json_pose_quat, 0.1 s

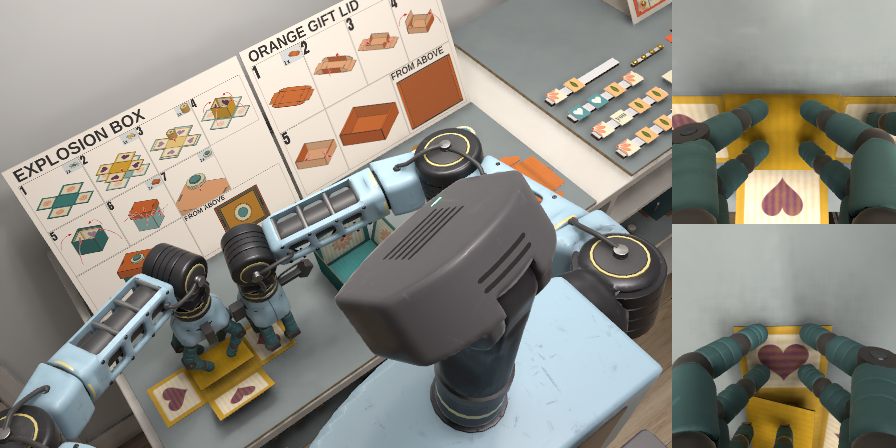R 440 45 865, 0 0 -100, -100 0 0, 23, tips 19 -19 131, 19 19 131, -19 19 131, -19 -19 131. L 458 142 879, -4 0 -100, 0 -100 0, 22, tips 18 19 131, 19 -19 131, -19 -20 131, -19 20 131. Base. Camera -109 202 1870, 53 -29 -80, -57 -82 -8
{"right": {"position": [0.440, 0.045, 0.865], "rotation": [0.000, 0.708, -0.706, 0.001], "gripper": 0.023, "thumb": [0.019, -0.019, 0.131], "index": [0.019, 0.019, 0.131], "middle": [-0.019, 0.019, 0.131], "ring": [-0.019, -0.019, 0.131]}, "left": {"position": [0.458, 0.142, 0.879], "rotation": [0.001, 1.000, 0.001, -0.022], "gripper": 0.022, "thumb": [0.018, 0.019, 0.131], "index": [0.019, -0.019, 0.131], "middle": [-0.019, -0.020, 0.131], "ring": [-0.019, 0.020, 0.131]}, "base": [0.000, 0.000, 0.000]}

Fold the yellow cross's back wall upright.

{"right": {"position": [0.439, 0.045, 0.860], "rotation": [0.002, 0.709, -0.705, -0.001], "gripper": 0.024, "thumb": [0.019, -0.020, 0.132], "index": [0.019, 0.020, 0.132], "middle": [-0.019, 0.020, 0.131], "ring": [-0.019, -0.020, 0.132]}, "left": {"position": [0.456, 0.142, 0.868], "rotation": [0.003, 1.000, 0.002, -0.029], "gripper": 0.023, "middle": [-0.019, -0.019, 0.130], "ring": [-0.019, 0.019, 0.131]}}
